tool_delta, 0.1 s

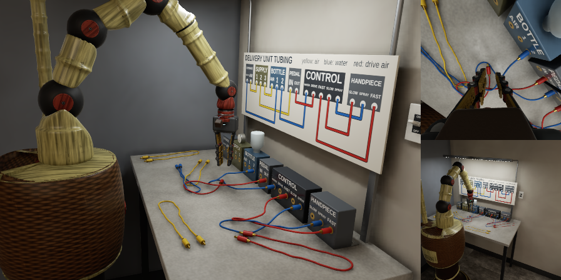R 64 416 1259, 1 100 0, 95 -1 -33, 24. Base. Camera 516, 0 26 97, 100 -2 0

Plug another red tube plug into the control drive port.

R506487504501501494500 B500500500
